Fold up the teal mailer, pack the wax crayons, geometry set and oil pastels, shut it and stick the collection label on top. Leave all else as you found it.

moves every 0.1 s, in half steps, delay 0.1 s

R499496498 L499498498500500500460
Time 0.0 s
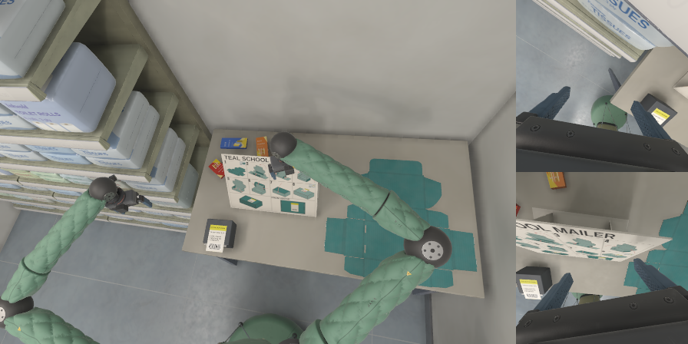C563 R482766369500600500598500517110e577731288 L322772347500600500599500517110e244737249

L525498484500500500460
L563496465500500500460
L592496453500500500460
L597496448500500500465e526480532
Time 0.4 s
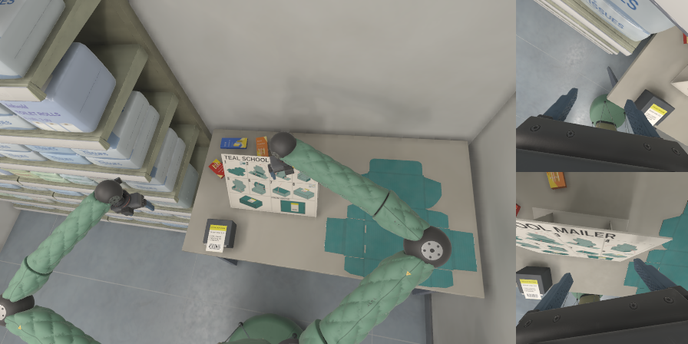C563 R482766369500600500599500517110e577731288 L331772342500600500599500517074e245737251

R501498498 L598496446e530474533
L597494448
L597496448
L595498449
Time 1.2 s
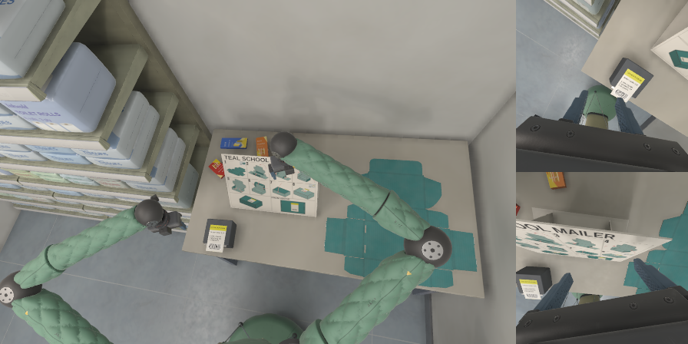C563 R482766369500600500598500517110e577731288 L372772321499600500599501517050e258725264

hold
L494498498
hold
hold
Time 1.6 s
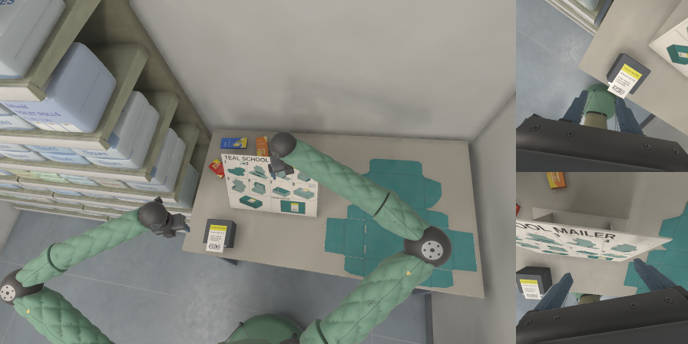C563 R482766369500600500598500517110e577731288 L374772320500600500598500517050e260724266

hold
L501494496
hold
hold
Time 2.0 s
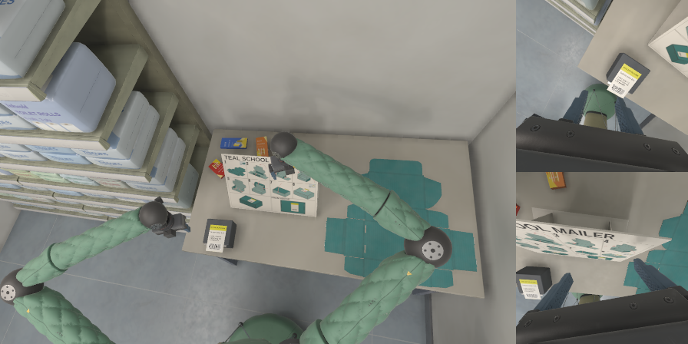C563 R482766369500600500599500517110e577731288 L375771320500600500599500517050e261724266

hold
hold
R499492498 L499494498
R499486498e494490509 L499488498e502494507
R499480496e494482509 L499480498e502486507
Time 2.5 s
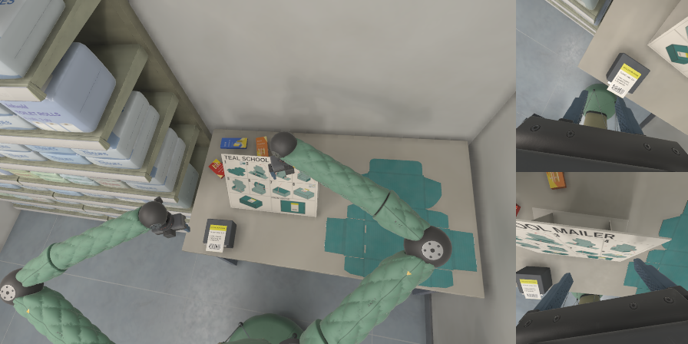C563 R482766370500600500599500517110e577731288 L374771320500600500599500517050e261724266

R499472496e494474509 L497472497e502480507
R499468498e493470511 L497468497e502478507
R497460497e493464511 L499462498e502470509
R497454497e493458511 L499456498e504464509
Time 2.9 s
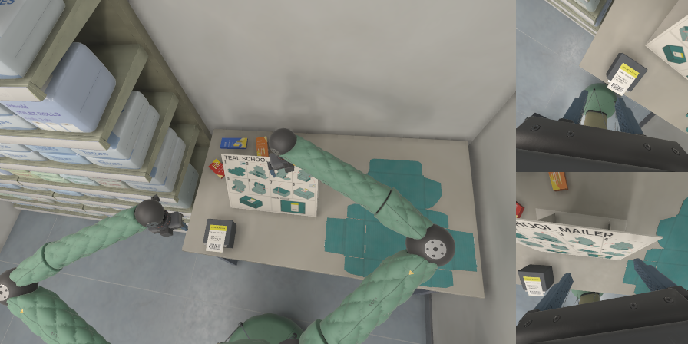C563 R482760369500600500599500517110e577726288 L374765320500600500599500517050e260719266

R499448498e493456511 L499450498e504460507
R499444498e491456510 L499446498e505458505
R499444498e491456510 L499446498e505460505
R499450498e491458510 L499452498e504464507
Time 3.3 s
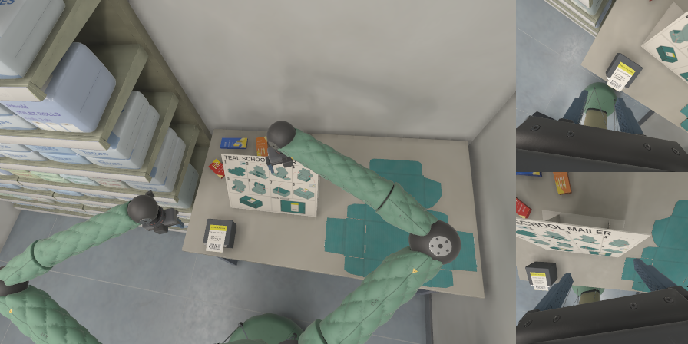C563 R482749369500600500599500517110e577717288 L374755320500600500599500517050e261709266

R499458498e493462511 L499458498e504466509
R497456497e493458511 L499456498e502464509
R497452497e493456511 L499452498e502462507
R499452498e491456510 L497454495e502462507
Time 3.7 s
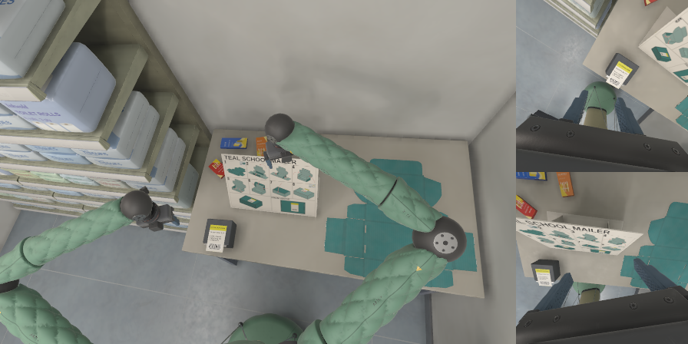C563 R482741370500600500599500517110e577708288 L374747320500600500599500517050e261700266

R499454496e493458511 L497456495e502464507
R499452496e493456511 L499454498e504462507
R499454498e491458510 L499454498e504462509
R499454498e491458510 L499454498e504464507
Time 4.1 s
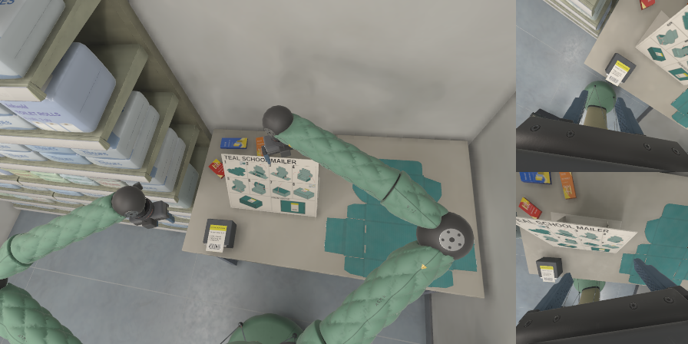C563 R482732369500600500598500517110e577698288 L374737320500600500599500517050e261691266

R497458497e491460510 L499458498e504466509
R497454497e491460510 L499456498e504464509
R499456498e492460512 L499456498e504466509
R499454498e493458511 L499456498e502464507
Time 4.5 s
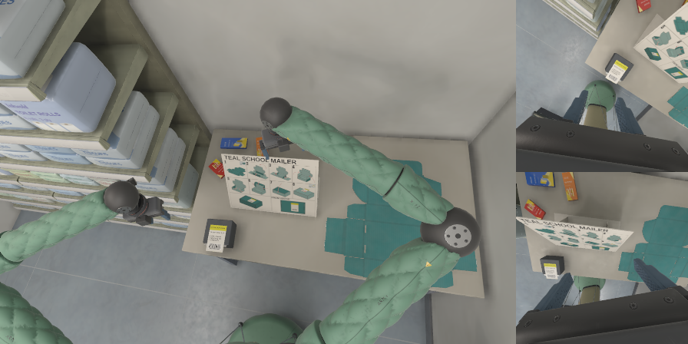C563 R482722370500600500599500517110e577690288 L374727320500600500599500517050e261682266

R497456495e491458510 L499458496e502464507
R497458495e491460510 L497458495e502466507
R499456498e491460512 L497456497e504466509
R499456498e491460512 L499456498e504466509
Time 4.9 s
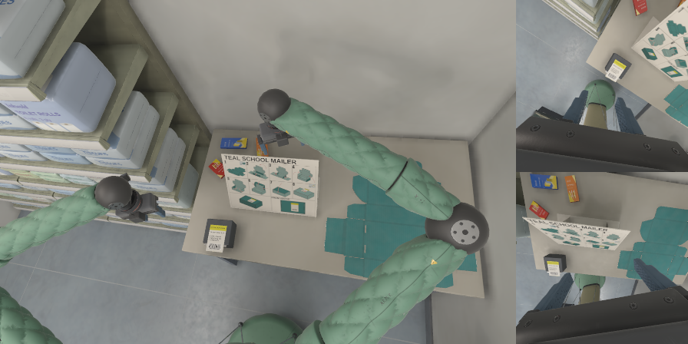C563 R482713369500600500598500517110e577681288 L374719320500600500599500517050e261673266

R499456498e491460512 L499458498e504466509
R497456497e491460512 L499458498e504464509
R497452497e491458512 L497454497e504462507
R497454495e491458510 L497454495e504464507
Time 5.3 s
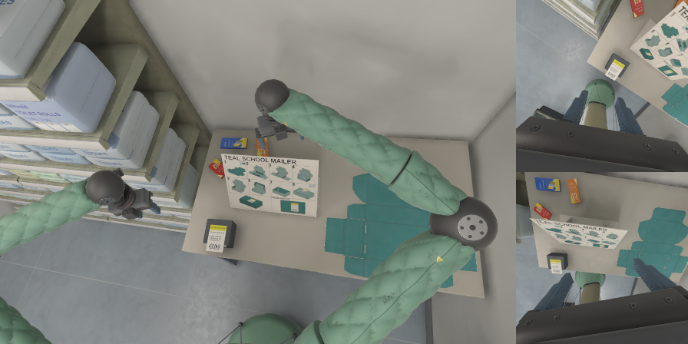C563 R482705370500600500599500517110e577672288 L374710320500600500599500517050e261665266

R499456496e491460510 L499458496e504468509
R499458498e491462512 L499460498e504468509
R499460498e491462512 L499460498e504468509
R497458497e491462512 L499458498e504466509
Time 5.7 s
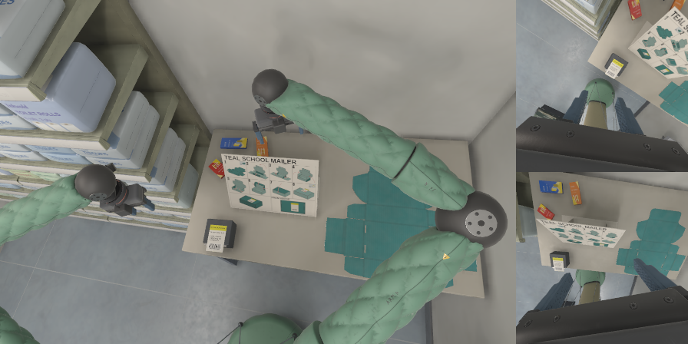C563 R482696370500600500599500517110e577664288 L374701320500600500599500517050e261656266

R497456497e491460512 L499458498e504466509
R499456498e491460512 L497458497e504466509
R499454496e491460512 L497456495e504466509
R497454495e491458512 L497454495e504464509
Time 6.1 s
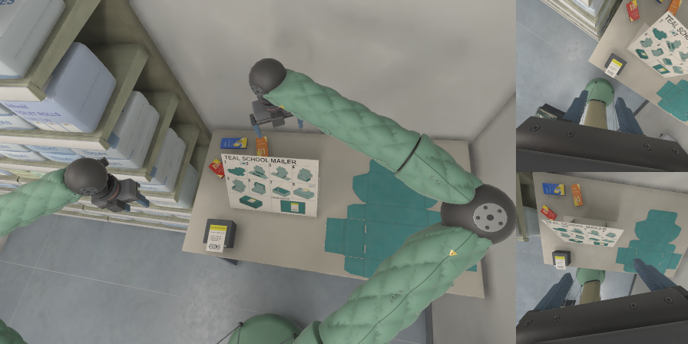C563 R482688370500600500599500517110e577655288 L374693320500600500599500517050e261648266

R497454495e491456512 L499454496e504462509
R499456498e491458512 L499456498e504464509
R499454498e491458512 L499454498e504464509
R497454497e491458512 L497454497e504464509
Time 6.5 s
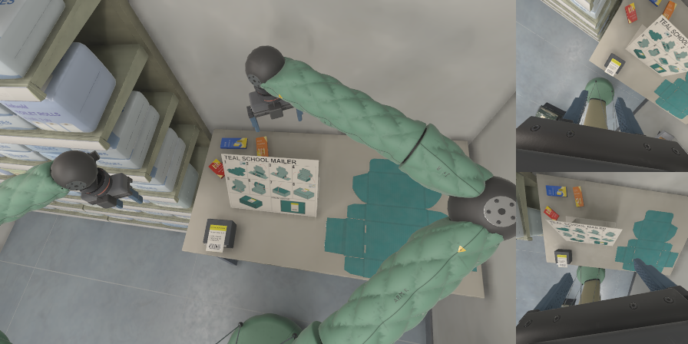C563 R482679370500600500599500517110e577646288 L374684320500600500599500517050e261639266

R497452497e491456512 L497454497e504462509
R497456495e491456512 L497458495e504464509
R497462495e491458512 L499464496e503466511
R499468496e492466512 L499470496e503472511
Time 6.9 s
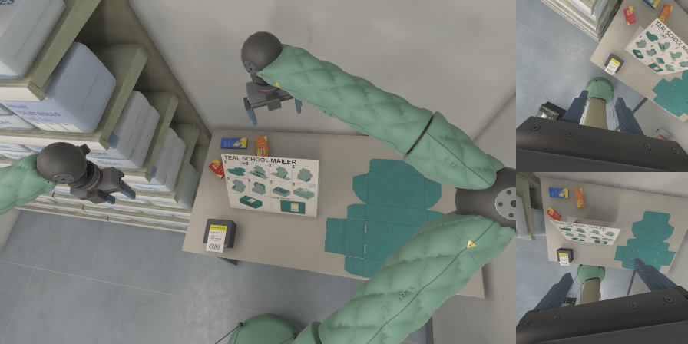C563 R482670369500600500599500517110e577637288 L374675320500600500599500517050e260630266

R499474498e491476512 L499476498e503482511
R499482498e491486512 L499484498e504492509
hold
hold
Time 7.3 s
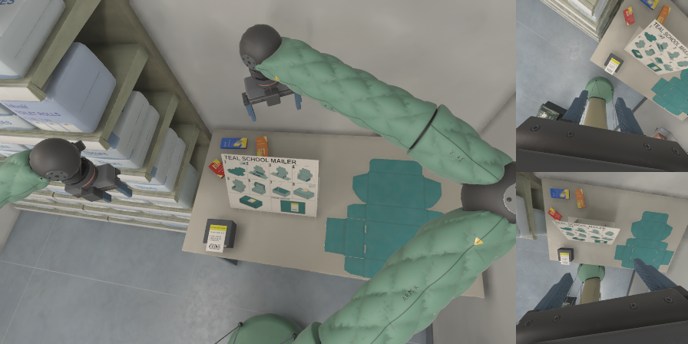C563 R482666370500600500599500517110e577632288 L374672320500600500599500517050e260624266

hold
hold
R497492495 L497492495
R497484495e489486511 L497484495e504494509
R497468497e491470512 L497468497e504476509
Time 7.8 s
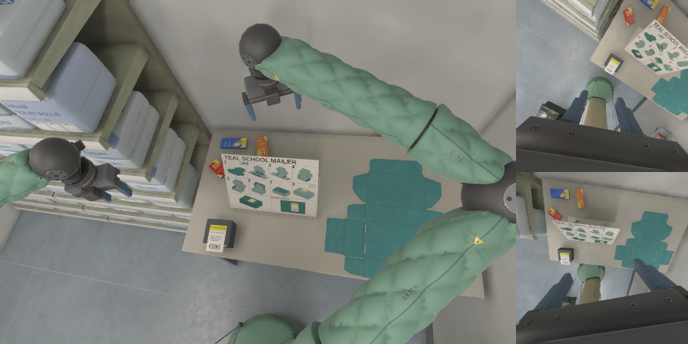C563 R482666370500600500599500517110e577632288 L374671320500600500599500517050e260624266

R497452497e490456514 L499454498e506462510
R497442495e488452513 L499444496e506458510
R499444496e488454513 L499446496e506460510
R499446496e488456513 L497448497e506462510
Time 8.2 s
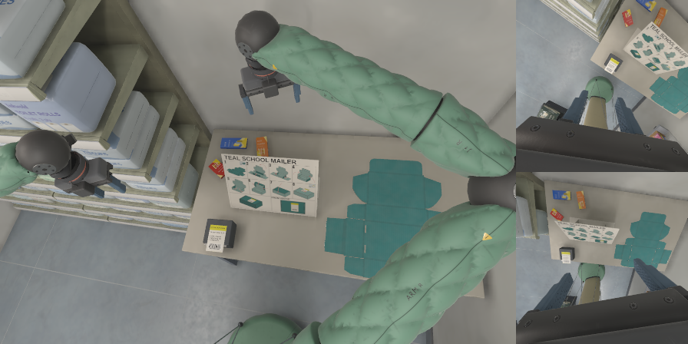C563 R482657370500600500599500517110e577623288 L374663320500600500599500517050e260616266

R497450497e488456513 L497450497e504462509
R497458497e490456514 L497458497e504464509
R497474497e491464512 L497474497e503472511
L499488496
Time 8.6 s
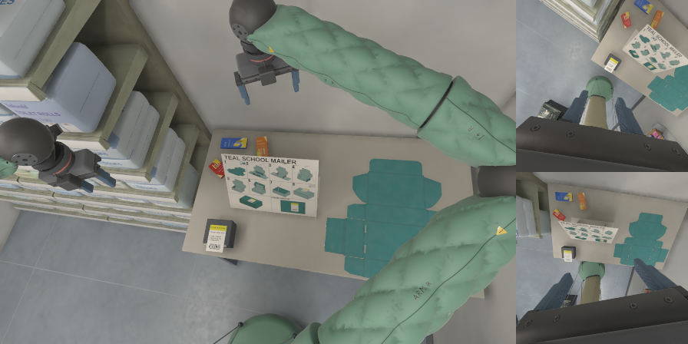C563 R482649369500600500598500517110e577614288 L374654320500600500599500517050e260606266

L499496496
hold
hold
hold
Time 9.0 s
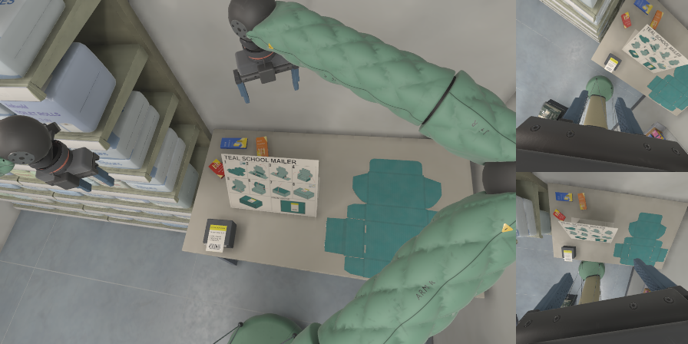C563 R482647370500600500599500517110e577612288 L374652320500600500599500517050e260604266

R497494495
hold
L499500498
L498502501502500501500
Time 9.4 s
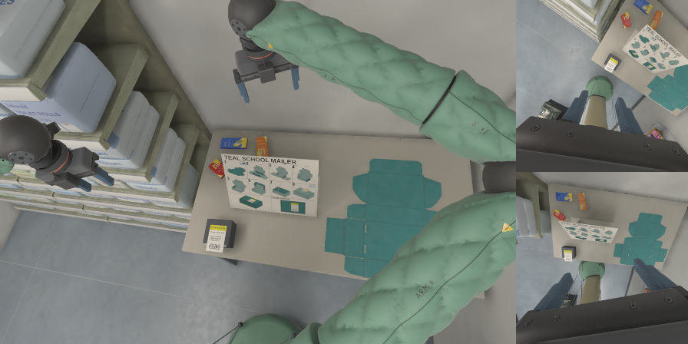C563 R482647370500600500599500517110e577612288 L374652320500600500599500517050e260604266

L499506504e505518518
L499508504502502501500e505522520
L499512504e504526522
L498514506502502501500e504528522
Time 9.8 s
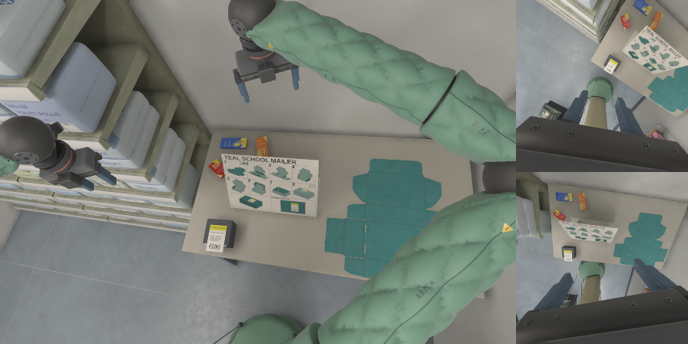C563 R482647370500600500599500517110e577612288 L375654322499600501599501516050e261606267

L498518506504502501500e504530522
L500520508e504530522
L501522511504502501500e506534524
L501524513504502501500e507540527
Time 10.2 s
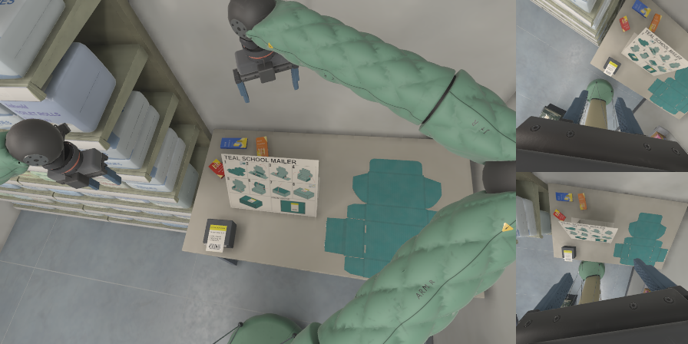C563 R482647370500600500599500517110e577612288 L375658323499600502599501515050e260611270

L501526513504502501500e505546528
L501528513504502501500e505548528
L503532513504502501500e509548529
L502534515506502500500e509552527
